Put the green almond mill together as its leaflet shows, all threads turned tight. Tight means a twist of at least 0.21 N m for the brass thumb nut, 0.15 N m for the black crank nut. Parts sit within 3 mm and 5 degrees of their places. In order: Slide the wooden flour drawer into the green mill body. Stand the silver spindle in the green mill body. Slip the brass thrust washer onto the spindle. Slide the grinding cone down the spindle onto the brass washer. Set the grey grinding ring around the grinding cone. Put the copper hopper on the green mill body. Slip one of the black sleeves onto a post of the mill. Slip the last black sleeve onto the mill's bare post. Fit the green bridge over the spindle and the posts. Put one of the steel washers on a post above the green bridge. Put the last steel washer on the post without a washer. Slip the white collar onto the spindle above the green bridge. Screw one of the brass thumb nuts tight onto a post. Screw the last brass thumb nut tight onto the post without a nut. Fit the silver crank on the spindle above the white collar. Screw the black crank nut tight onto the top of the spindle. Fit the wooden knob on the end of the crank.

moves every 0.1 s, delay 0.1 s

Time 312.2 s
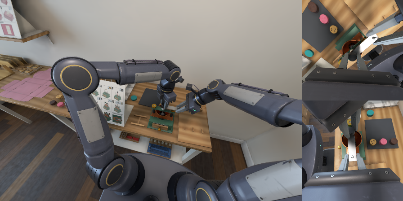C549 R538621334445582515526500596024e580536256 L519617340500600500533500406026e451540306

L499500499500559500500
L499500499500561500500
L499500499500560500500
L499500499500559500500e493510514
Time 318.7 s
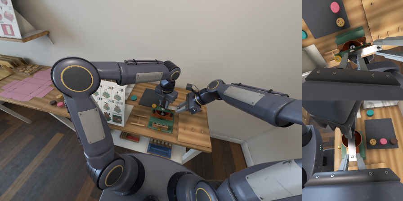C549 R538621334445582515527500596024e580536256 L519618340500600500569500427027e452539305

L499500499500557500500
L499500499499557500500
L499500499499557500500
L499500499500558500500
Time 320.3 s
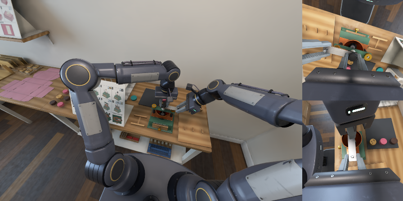C549 R538621334445582515527500596024e580536256 L519618340500600500400500509027e445548317

hold
hold
hold
R499499499
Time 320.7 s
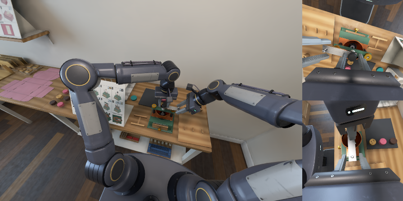C550 R538621334445582516527499596040e580536256 L519618340500600500400500509036e445548317

R500498499
R506490497
R512481495
R516475495
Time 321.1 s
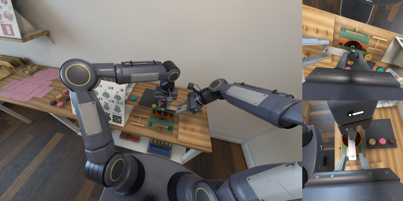C550 R540618333445582516527499596040e580536255 L519618339500600500400500509036e445548317

R515476495
R509485497
R503494498
hold
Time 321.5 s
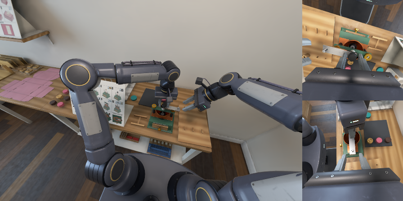C549 R545610332445582516527499596040e580535249 L519618340500600500400500509036e445548318

hold
R507496493499501498500 L500488499
R517493486499502497500 L499477500
R529491477499504495500 L495469503
R538492470498506492500 L490470509
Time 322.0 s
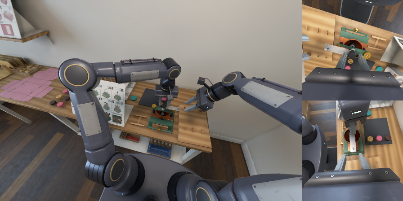C550 R548609329447583516529500596040e581535246 L519613340500600500400500509036e445547316

R544491467496509490500 L483479518
R547491465495510489500 L476491526
R549491463495511488500 L468504535
R550492462494512487500 L462511541
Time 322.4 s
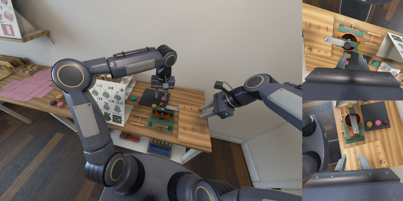C549 R565606316460590518539500592040e580534230 L512605347500600500400500509036e442547315

R550491461493512487500 L459515544
R549491462492512488500 L459515545
R550490462492512488500 L459515545e485516513
R549490462492511488500 L460514543
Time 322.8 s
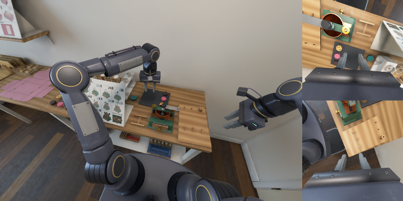C549 R586602300478597514554500584040e577536217 L497610366499600500400500509036e436550318

R548490462492510489500 L464513538501500500500
R546491463492510491500e497503490 L471511531
R541492468494508493500 L480507522
R533493474495505495500 L487504514
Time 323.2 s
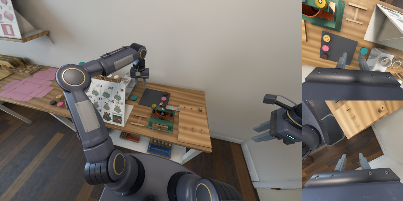C549 R605598284494600505567500575040e574537211 L483616382500600500400500509036e432557323

R524494480497504496500 L493502507
R515496487498502497500
R507498493
hold
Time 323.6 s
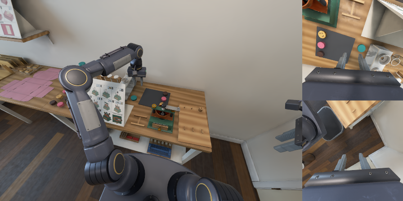C549 R616596276500600501571500570040e573537210 L479617387500600500400500509036e431559325

hold
R500499499500501500500
hold
R499500499500500500500
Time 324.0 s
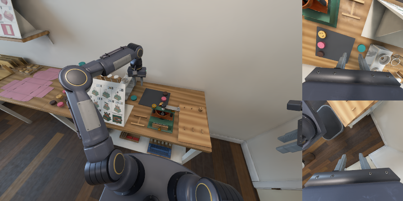C549 R616596276500600500571500570040e573537210 L479617386499600501400499509036e431558325

B499503499
B498509498
B497517496
B497524495
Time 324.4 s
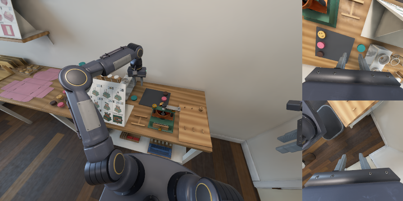C549 R616596276500600500571500570040e573537210 L479617386499600501400499509036e431558325

B496530494
B494536493
B493542491
B492548489
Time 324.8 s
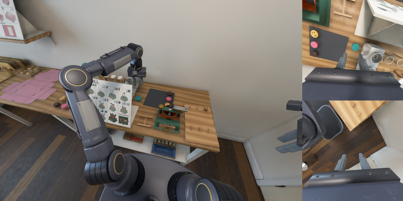C549 R616596276500600500571500570040e575537210 L479617386499600500400499509036e433558324

B492552488
B491557487
B491562486
B490564486
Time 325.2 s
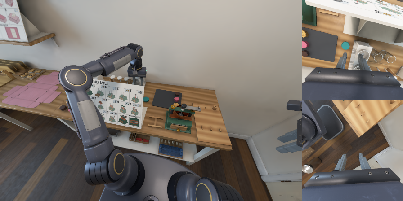C549 R616596276500600500571500570040e576537210 L479617386499600501400499509036e434558324

B489569485
B489570485
R500499499 B489573484
B489574484
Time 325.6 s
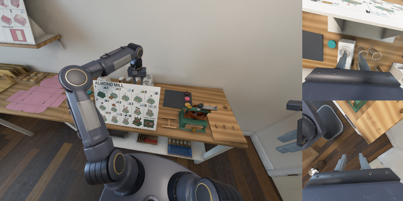C549 R616596276500600500571500570040e577537210 L479617386499600501400499509036e435558324

B489576483
B489574484
B489575484
B489573484
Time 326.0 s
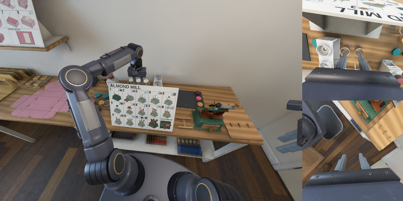C549 R616596276500600500571500570040e578537210 L479617386499600500400499509036e435558324

B489572484
B489568485
B490566485
B490563486
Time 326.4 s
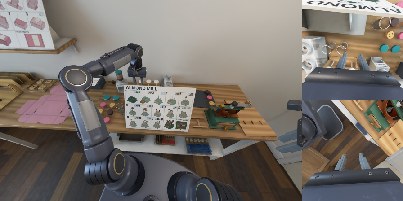C549 R616596276500600500571500570040e577537210 L479617386499600500400499509036e434558324

B491559487
B492553489
B493547489
B493542490
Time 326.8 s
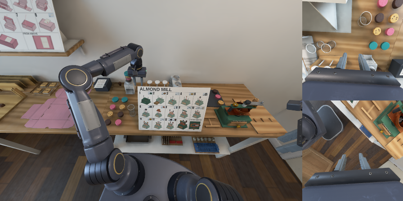C549 R616596276500600500571500570040e576537210 L479617387500600500400500509036e434559324

B494536492
B495531494
B496524495
B497517496
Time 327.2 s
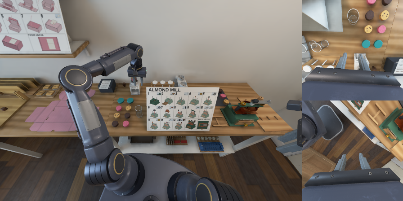C549 R616596276500600500571500570040e575537210 L479617386500600500400500509036e433558324

B498510498
hold
hold
hold
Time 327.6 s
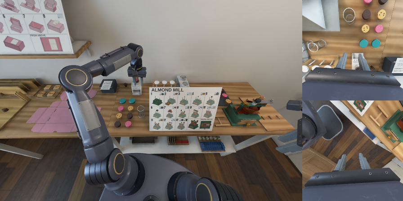C549 R616596276500600500571500570040e574537210 L479617386500600500400500509036e432559325

hold
hold
L496499499499496500506
L493499498499491500500
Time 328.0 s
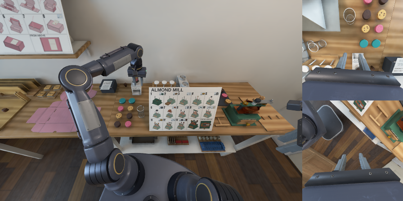C549 R616596276500600500571500570040e573537210 L479617386499600500400499509036e431558325

L489503498498482500500
L485506499496475500500
L483508501495468499500
L482509503495462498500
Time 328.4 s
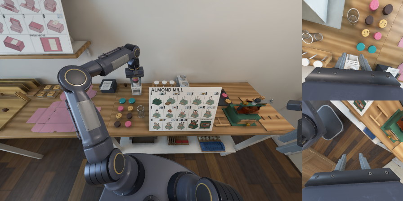C549 R616596276500600500571500570040e573537210 L475618386500600497401499486042e430558324

L483509506495460497500
L484509508495459496500
L485508510495460496500
L485508512496459495500
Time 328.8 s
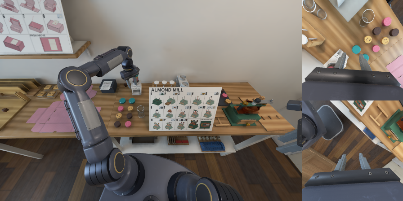C549 R616596276500600500571500570040e573537210 L467623390509599491429500429042e429560325

L486507514497460495500
L486508516498459494500
L487507519499459494500
L486507520500460494500e491504499
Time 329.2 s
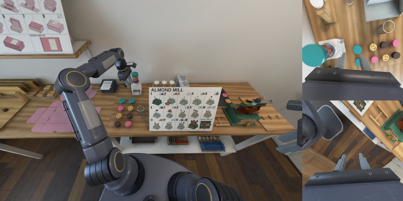C549 R616596276500600500571500570040e573537210 L462626396522597495480500402042e426562325

L485507523501459494500e491504499
L484508526502459494500
L484507529502460495500
L483508531503460495500
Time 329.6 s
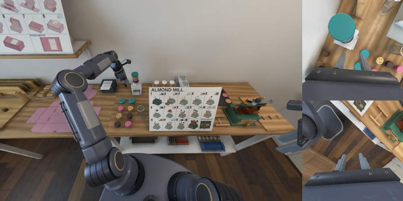C549 R616596276500600500571500570040e574537210 L456630407529595512539500408042e423563324

L482509535504459495500
L479510538505460496500
L480514539505465498500
L482519538505470499500
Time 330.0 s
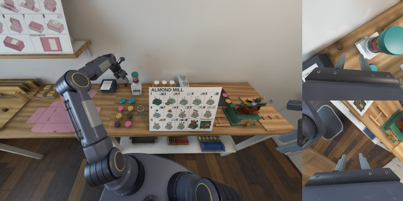C549 R616596276500600500571500570040e574537210 L448634423522592532583499444042e424565327

L485523531504477499500
L488525524503484499500
L493522514502491500500
L497516507
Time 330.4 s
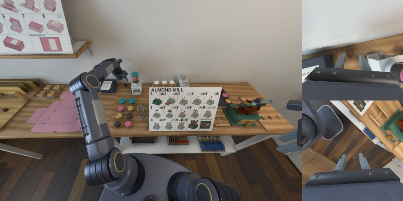C550 R616596276500600500571500570040e574537210 L442644435513590541596499471042e429572334

L499508502501498500500
hold
L500499499500500500500
hold
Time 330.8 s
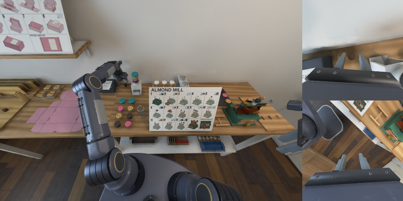C550 R616596276500600500571500570040e573537210 L442648436512590543597500474042e430575336

hold
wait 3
L501499498
hold
hold
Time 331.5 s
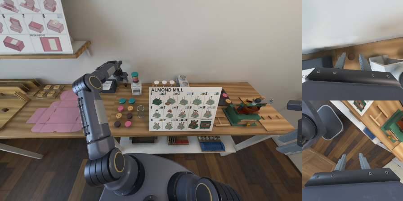C549 R616596276500600500571500570040e573537210 L442647436512590542596500473042e430575336

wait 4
L498511500
L497523501500500501500
L498529501
L499526500
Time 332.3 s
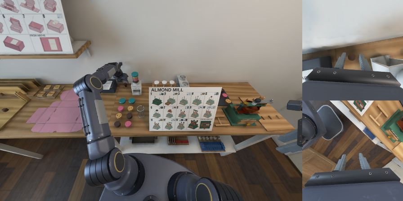C549 R616596276500600500571500570040e574537210 L442652437512590542596500473042e430577337

L499516499
L499505499
hold
L501499499500500500460
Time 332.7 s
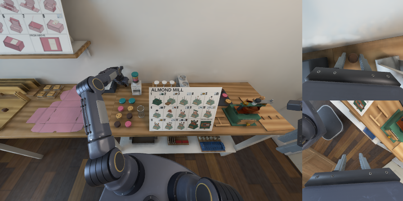C549 R616596276500600500571500570040e573537210 L441659437511590542596501473042e429580338

L501499499500500500460
L500499499500500500460
hold
L500499499500500500469
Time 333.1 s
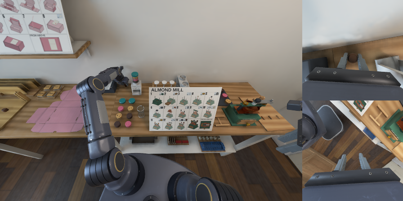C549 R616596276500600500571500570040e573537210 L441660437511590542596501473030e430580338

hold
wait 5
L500488499
L501474498
L505458495
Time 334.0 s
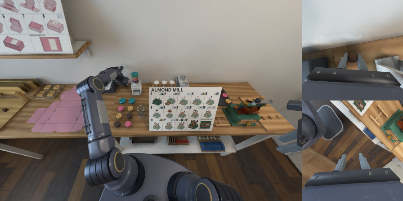C550 R616596276500600500571500570040e574537210 L442658437511590542596500473029e430580338

L509448492
L514442489
L518441486
L522440484
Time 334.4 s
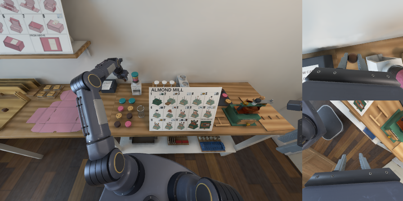C549 R616596276500600500571500570040e573537210 L445639434511590542596501473029e431569333

L522443484
L520449485e505481486
L518457486e504485488
L517469486e505487489
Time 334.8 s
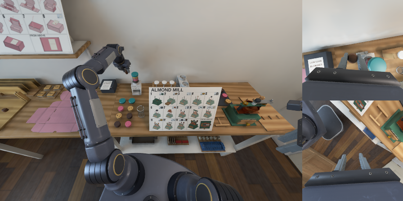C549 R616596276500600500571500570040e573537210 L453615428511590542596501473029e435558326

L520481484
L529491478
L540495470
L548498465
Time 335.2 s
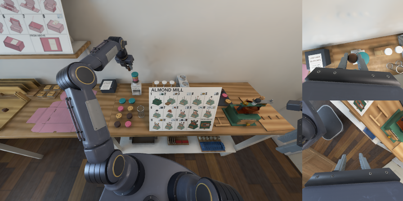C550 R616596276500600500571500570040e574537210 L463606421511590542596501473029e437552320

L550500463
L550500462
L551500461
L549499463
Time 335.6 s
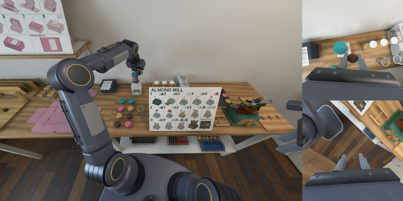C549 R616596276500600500571500570040e573537210 L483606405511590542596501473029e441544311

L549500463
L542500468
L536500473
L525499481
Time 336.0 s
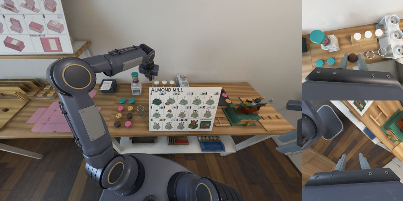C549 R616596276500600500571500570040e573537210 L503606390511590542596501473029e447540306

L516499487
L508499493
hold
hold
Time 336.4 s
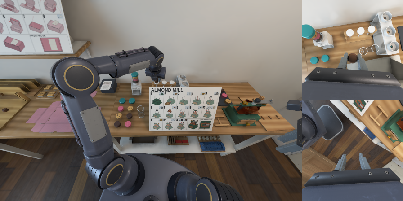C549 R616596276500600500571500570040e573537210 L511606385511590542596501473029e450540305

hold
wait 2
L498500500
hold
L498499499
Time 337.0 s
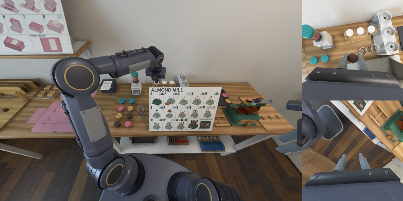C549 R616596276500600500571500570040e573537210 L510606385511590542596500473029e450540305

hold
hold
hold
B501495500
B504486500
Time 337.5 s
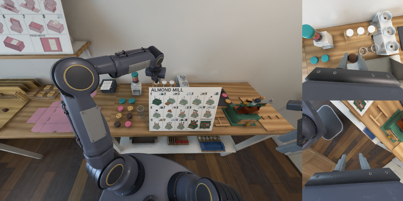C549 R616596276500600500571500570040e573537210 L510606385511590542596500473029e449540305

B507474500
B510464500
B512455500
B514449500
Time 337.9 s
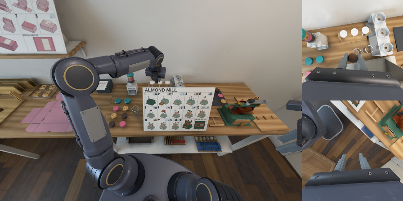C549 R617596276500600500571500570040e571537210 L511606385512590542596500473029e448540305

B515442500
B517436500
B518433500
B519431501
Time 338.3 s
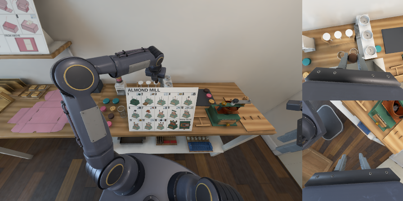C549 R617596276500600500571500570040e570537210 L511606385512590542596500473029e446540305

B518434501
B517435500
B517437500
B515444500
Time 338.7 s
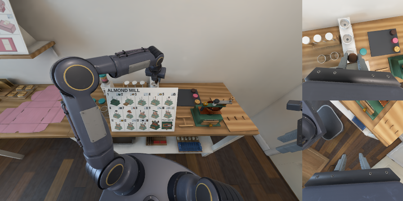C549 R616596276500600500571500570040e570537210 L510606385511590542596500473029e446540305

B513450500
B511458500
B509467500
B506477500
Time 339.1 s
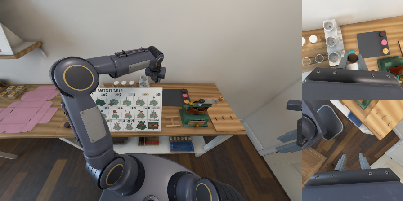C549 R616596276500600500571500570040e573537210 L510606385511590542596501473029e449540305

B503488500
hold
hold
hold
